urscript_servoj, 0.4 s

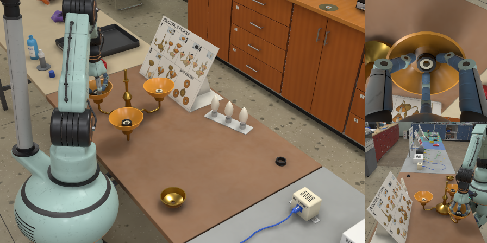R joints -46 30 101 -7 44 -14, 335 366 106, -1 0 -100, 42 91 0, 46, tips 0 -31 147, 27 16 146, -27 15 146. Torso joints 287. Base. Camera -629 -1047 1150, 59 56 -58, 69 -72 0
servoj([-0.8099, 0.5197, 1.7668, -0.1187, 0.7752, -0.2500])
rq_move(173)
set_thumb([0.000, -0.031, 0.147])
set_index([0.027, 0.016, 0.146])
set_middle([-0.027, 0.015, 0.146])
set_torso([0.287])
set_base([0.000, 0.000, 0.0000])

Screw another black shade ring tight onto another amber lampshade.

servoj([-0.8123, 0.5218, 1.7631, -0.1252, 0.7812, -1.1321])
set_thumb([0.000, -0.031, 0.146])
set_middle([-0.026, 0.015, 0.146])
